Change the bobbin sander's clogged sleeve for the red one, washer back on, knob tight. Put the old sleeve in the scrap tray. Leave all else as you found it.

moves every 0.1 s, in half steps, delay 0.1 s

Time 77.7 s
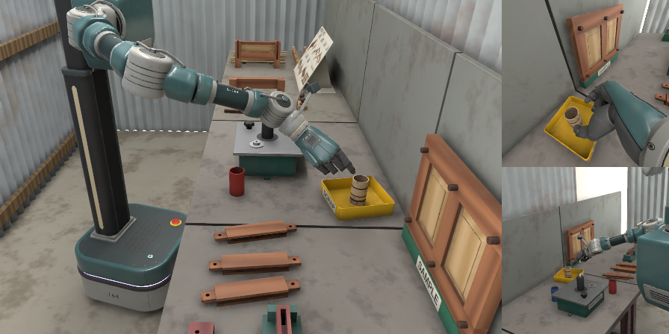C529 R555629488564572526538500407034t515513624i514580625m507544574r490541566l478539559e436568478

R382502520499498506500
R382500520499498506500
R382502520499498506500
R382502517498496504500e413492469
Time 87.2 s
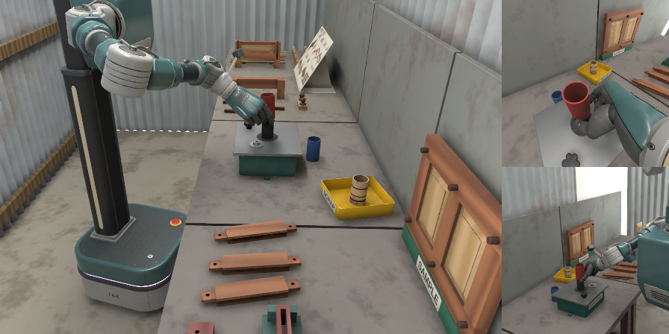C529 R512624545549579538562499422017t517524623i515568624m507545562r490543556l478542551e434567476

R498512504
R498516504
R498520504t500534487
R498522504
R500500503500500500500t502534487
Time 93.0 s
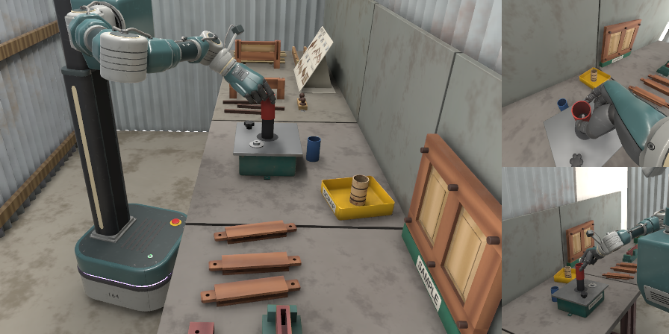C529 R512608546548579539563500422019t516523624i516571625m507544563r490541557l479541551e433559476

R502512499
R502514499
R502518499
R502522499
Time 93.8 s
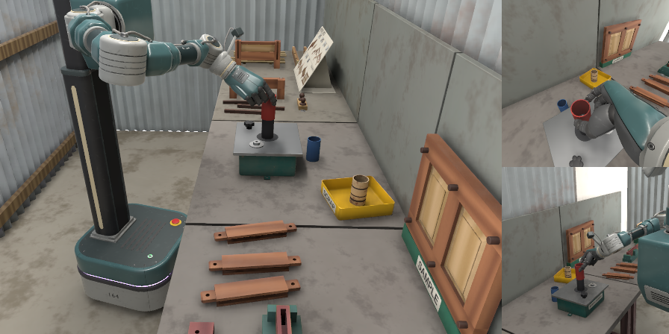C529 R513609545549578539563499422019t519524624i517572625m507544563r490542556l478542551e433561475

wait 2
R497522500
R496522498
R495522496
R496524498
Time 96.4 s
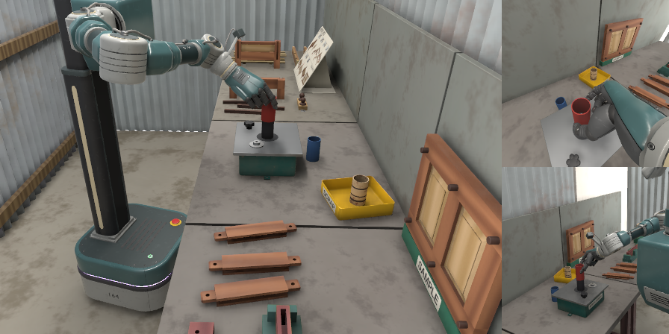C529 R512609545543582537566500425031t516515624i515579626m507543572r490540563l479540557e433558476

R504482505479476521500m500500502r500500502l500500502
R505482506477474523500m500500501r500500502
R505484506474474522500e518456517
R505484506473474521500
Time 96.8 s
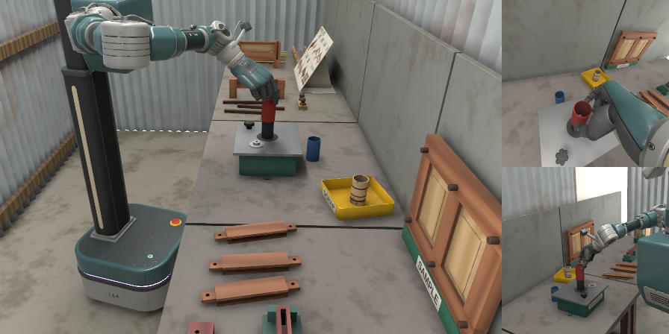C529 R513606545523593529578500438031t515515624i515579626m506543574r490540566l478540559e435550478

R503484508472474519500i501498500
R503484508473476518500
R505484509472476516500
R505486509471476515500
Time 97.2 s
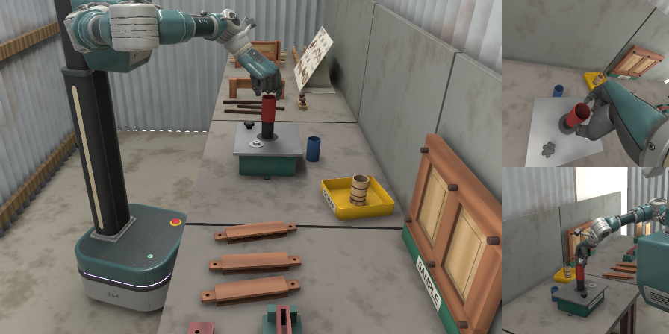C529 R513603545508599514588500452030t515515624i515577626m506543574r490540566l478540559e440543482

R503490508474478512500
R502490506482482509500i500501500
R501494504489490506500
hold
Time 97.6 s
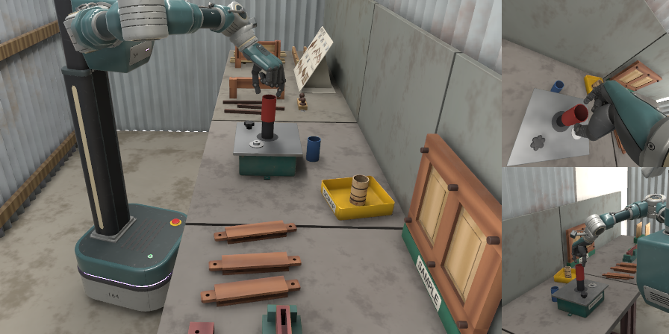C529 R514602546500600501593500464030t515515624i515578626m506543574r490540566l478540559e443540486

hold
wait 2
Rt500506500i500495500
Rt500510500
Rt500504500i500495500
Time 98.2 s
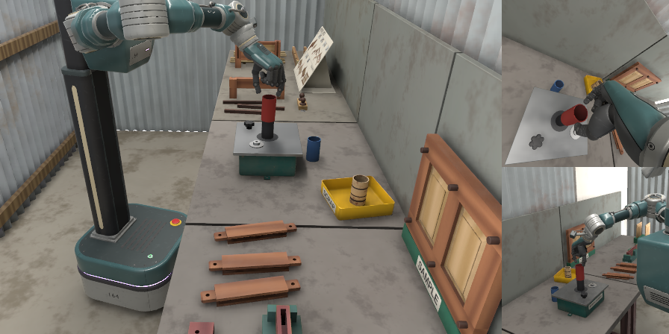C529 R514602546500600500593500464024t515520624i515574626m506543574r490540566l478540559e443540486

Rt500503500i500495500
Rt500503500i500495500
Rt500503500
Ri500496499
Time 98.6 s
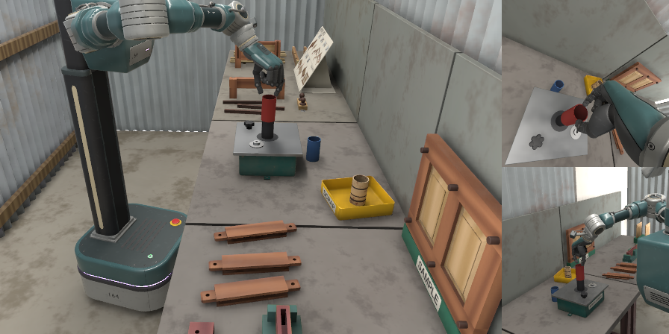C529 R514602546500600500593500464017t515524624i516569626m506543574r490540566l478540559e443540486

Rt501515496i502483495m500500498r500501498l501500499
R500500500t500503499i500496499m500501500r500501500l501499500
R502502499t501512497i501488497m500500498r500500499l500500499
R503504498t499493502i498509502m500500501r500500501l500500501
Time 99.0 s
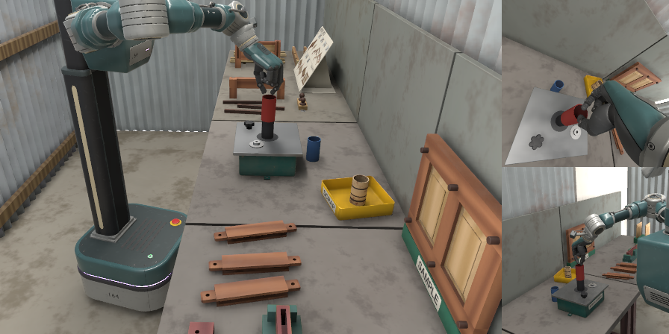C529 R514602545500600500593500464004t516532622i516560623m506544573r490540565l479539559e443540486

R502508499m500500501l500500501
R500510500
R498510501
R498510504
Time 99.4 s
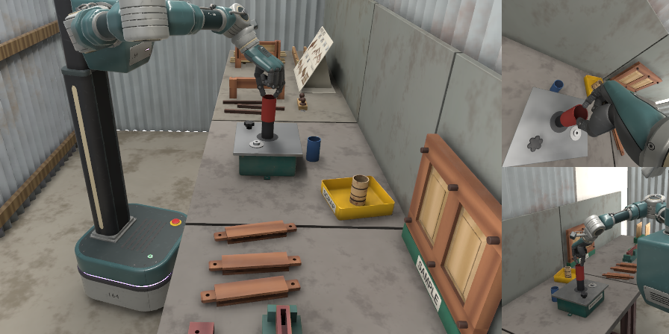C529 R514603545500600500593500464012t515527624i515566625m506544574r490540566l479539560e443541486

R498514504t500497501i499503501
R498500501i500503501
Rt501497501i500503501
Rt501497501i500501500
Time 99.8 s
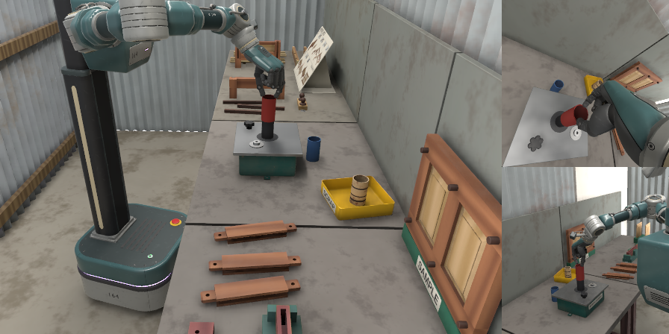C529 R514603545500600500593501464015t515526624i515569626m506544574r490540566l479539560e443541486

Ri500499500
Ri500499500
hold
Rt501500500i500499500
R495500504t501508498i501492498m500500499l500500499
R494500505t501516496i502484496m500500497r500500497l500500497
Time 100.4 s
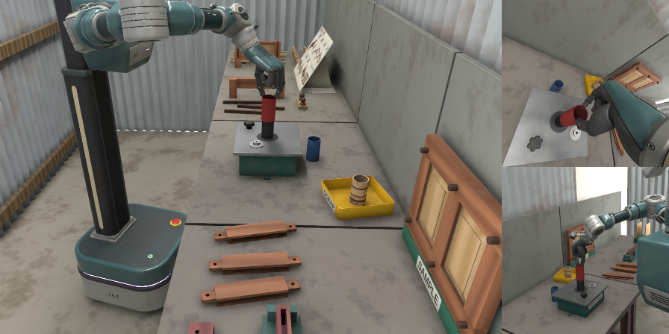C529 R514603545499600500593501464013t515527624i516567625m506544574r490540566l479539560e443541486

R495500504499500498500t502523492i503478492m500500497l501500497
R496502505t502521493m500500497r500500497
R498506504t502518494i503480493m500500497r500500497l501501498
R497508502t502515496i503483495m500500497l501500498
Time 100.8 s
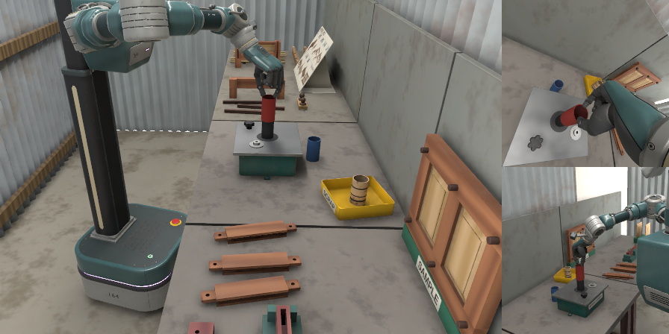C529 R514603545500600500593500464011t515530624i515567625m506544570r490540562l479539556e443541486

R497512502t501510497i502487496m500500497r500500497l500500498
R498518504t501507498i501491497m500500497r500500497l500500498
R496522505t501505499i501493498m500500497l500500498
R498524504t501507499i501493499m500500497r500501498l500501498
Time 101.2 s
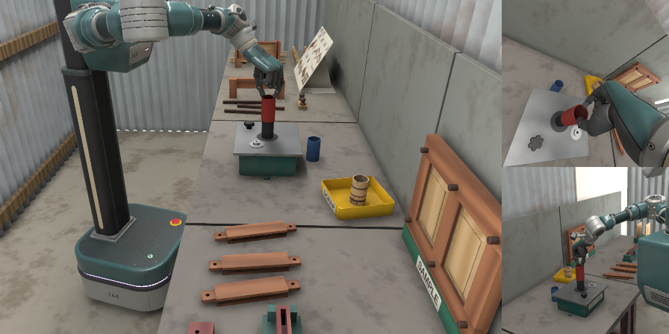C529 R514604545501600500593499464012t515528624i515566625m506544566r490540559l479540553e443542486

R497528502t502514497i502487497
R497532502t503523493i504478493m500501500r500502499
R496534501t503525491i504475491m500501500l500501499
R496534501t502522493i503479493m500501499r499501499
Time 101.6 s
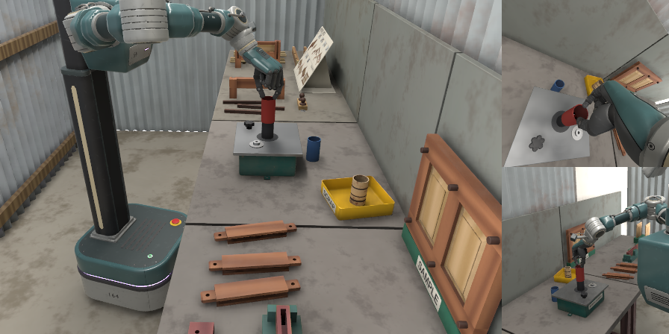C529 R514605546501600500593499464012t514528624i516566625m506545565r490542557l479541552e444543486

R496534501t502518494i502482494r499501499
R496534501t502515496i502486496
R497536502t502511497i502489497m500500499r500501499
R497536502t502509498i502492498
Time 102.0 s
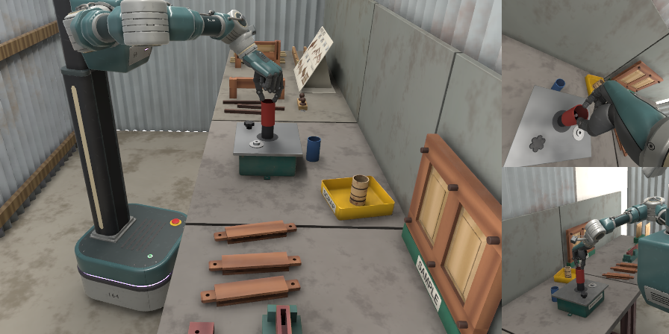C529 R514607546501600500593499464012t514528624i515566625m506545563r490543557l478541552e444544486

R496534501t501507498i501493498
R496534501t501509498i501491498
R496534501t502515496i502485496m500500501
R496534501t503524492i504477492
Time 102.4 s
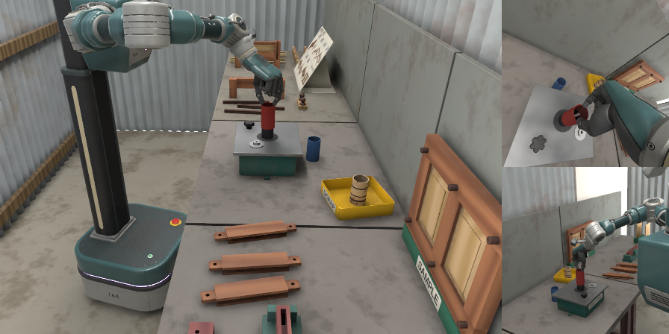C529 R514610546501600500593499464013t514528624i515566625m506545563r490543556l478541551e445545486

R496534501t504529489i505472489
R497534502
R497534502t504527490i504474490m500500499e504508502
R497534502t504526491i503475491
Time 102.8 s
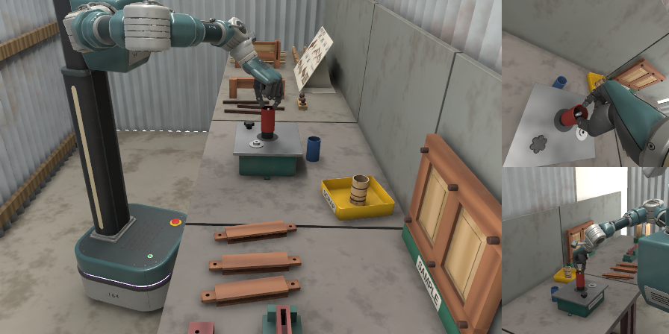C529 R514613546501600500593499463012t514529624i516566625m506545563r490543556l478541551e445546486

R497534502t504523492i503477492
R496534501t503519494i502481494
R496534501t503516496i502485496
R496534501t503513497i502487497
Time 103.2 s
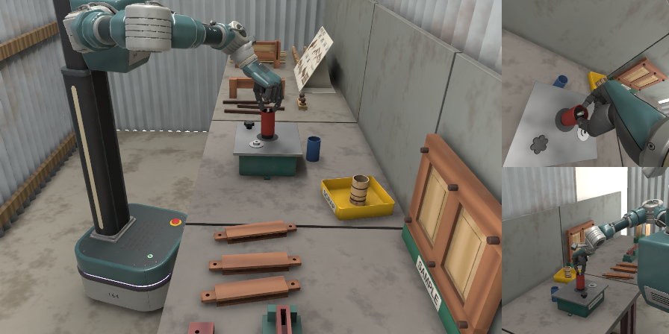C529 R514615546501600500593499464012t513529624i515566625m506545563r490543556l478541551e445547486

R496534501t503511497i502489497
R497534502t502509498i501490498
R497534502t502510498
R496532501t503516496i502484496
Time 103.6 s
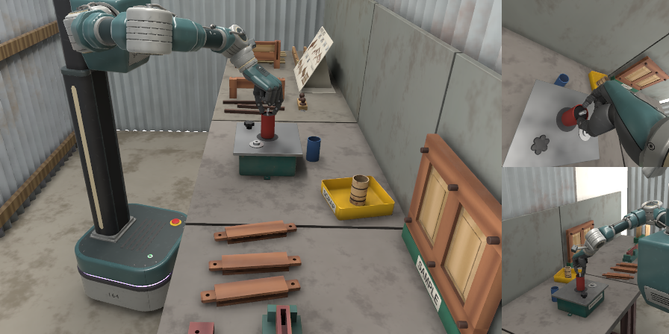C529 R514617546501600500593499464012t514528624i515566625m506545563r490543556l478541551e446548486

R496530501t503518495i503482494
Rt503517496i503483495
Rt503514497i502485496
Ri502486496
Rt502511497i501489497
Rt502509498i501491498
R496530501t502507498i501492498
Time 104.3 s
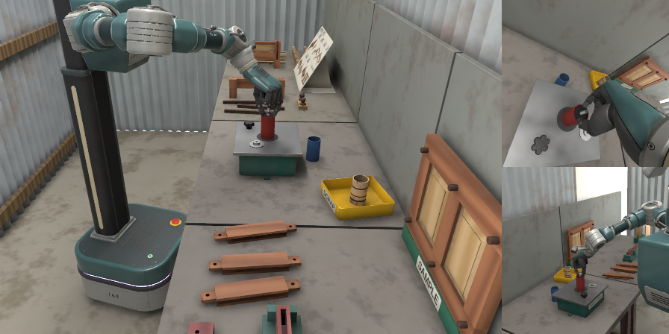C529 R514618546501600500593499464012t513529624i515567625m506545563r490543556l478541551e446549486

R496532501t502508498
R496534501t503510498i502489497
Rt503516496i503483495m500500501
Rt504526491i504474490
Rt505531488i506469487
hold
Rt505530489i506470488
R497530500t505525491i505474490m500500499
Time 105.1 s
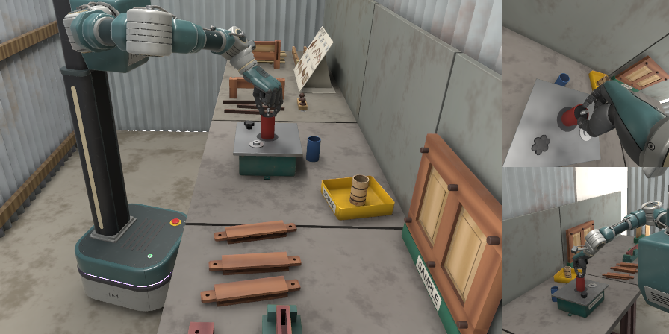C529 R514618546501600500593499464012t513529623i515567625m506545563r490543556l478541551e446549486

R497518500t504521494i504478493
R497504500t503516496i503483495
R497484502t502513497i501486496
R497464502t502510497i501489497e494478499
R498454504t502508498i501491498e493474498
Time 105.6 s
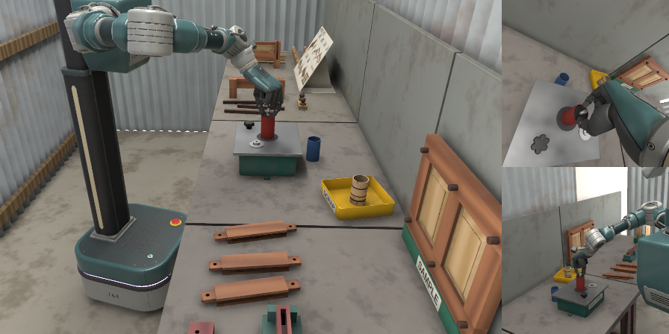C529 R514617545500600500593500464012t514529624i515566625m507545562r490543556l478541551e446549486

R495462504t500491502i499508502m500499509r500498507l501498506e493480498
R497482502i498509503e496494498
Rt499492502i499507502e498496501
hold
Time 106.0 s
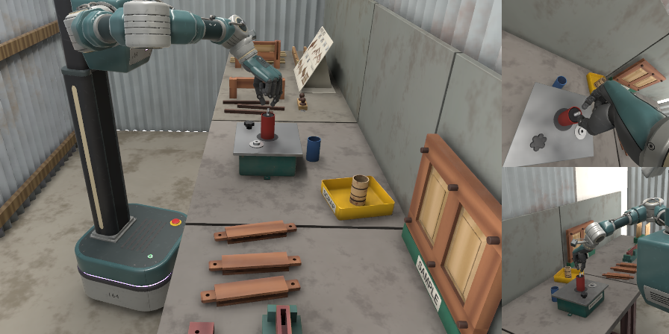C529 R513610545500600500593500464010t515529624i515565625m507544570r490541562l479539557e444544486

Rm500500502r500500502l500500502
hold
Rt500497501i500504501m500500502r500500502
Rt500487502i499515502r500499501
Rt500473501i499529500r500499501
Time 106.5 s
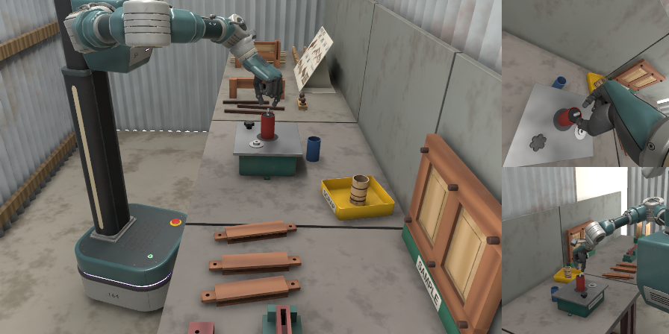C529 R513610545500600500593500464015t515526625i515569626m507544573r490541565l479539559e444544486

Rt500467499i500531498m500500501
Rt500473497i501524496
Rl500500501
hold
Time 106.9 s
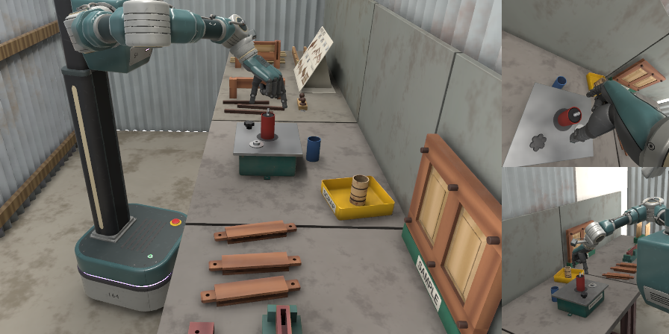C529 R513610545500600500593500464067t515491624i515603624m507544574r490540566l479539559e444544486

hold
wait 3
R498498501t500503501i500499500
R495492496t500510501i499494501
R490490490t501515501i500489501
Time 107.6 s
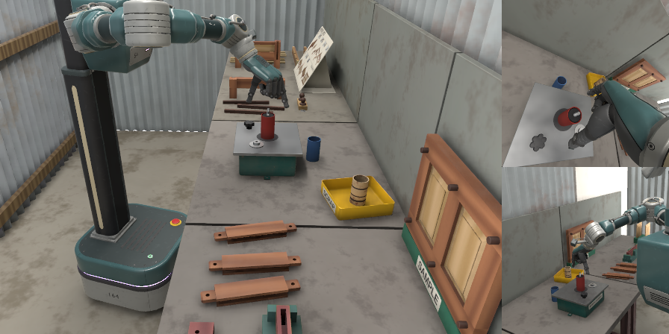C529 R513610545500600500593500464068t515490624i515601625m507544574r490540566l478539560e444544486

R484504479t500513499i500491500
R480526467t500510494
R473548455t500510487i500493490
R467562447t501510484i500491485
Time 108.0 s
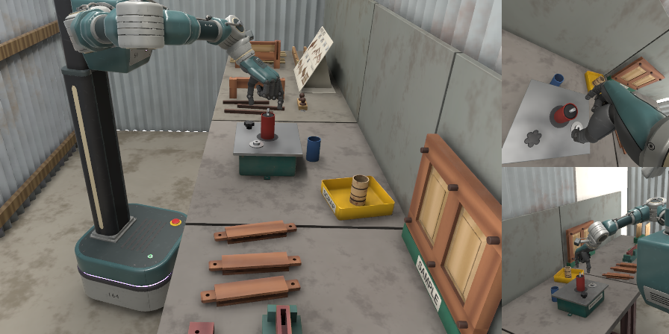C529 R510613540500600500593500464044t515507621i515590626m507544574r490540566l478539560e439547481

R469568453t501509488i501490483e460534468
R476568465t501511494i501490490e474530480
R487556483t500509498i501490496
R494542492t500506498i501493497m500500499r500500499l501500499
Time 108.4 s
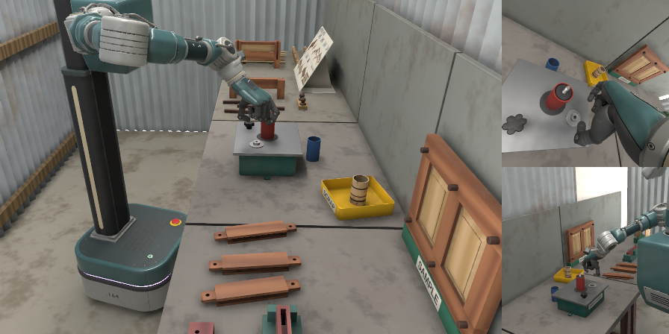C529 R505626531500600500593500464024t517520607i516575608m507544574r490540566l478539560e433553476

R497522500t500498500i500499500m499500500r500500501l501500500
Rt500499500i500499501r500500501
Rt500500501i500499501m500500501
R500500503t500502500
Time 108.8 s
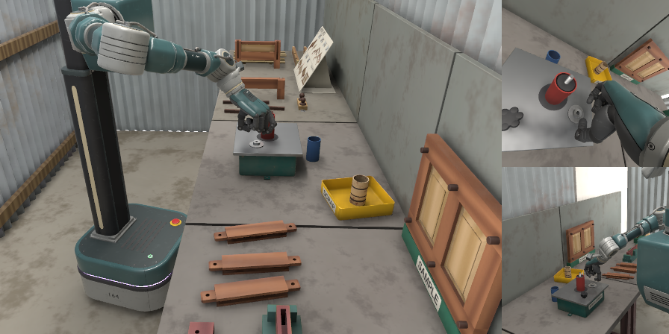C529 R504630531500600500593500464020t517522607i517571608m506544574r490540566l479539560e433555476

Rt501511497i502489496m500500498r500500498l500500498
Rt500501500i500499500m500500501r500500499l500499500
Rt500499500m500500501l500499500
Ri499505502m500500501r500500501l500500501
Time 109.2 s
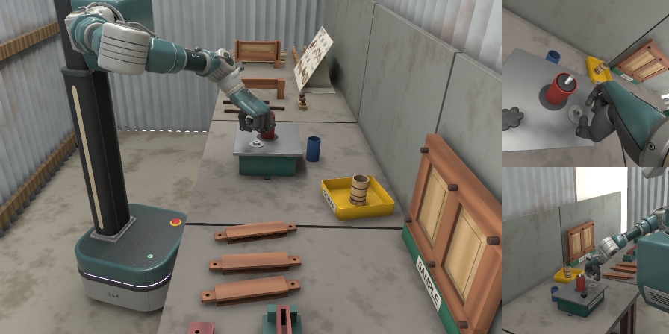C529 R504630531500600500593500464012t517527606i518566606m506543574r490540565l479539559e433555476

hold
R498506501
R498520501
R498532501
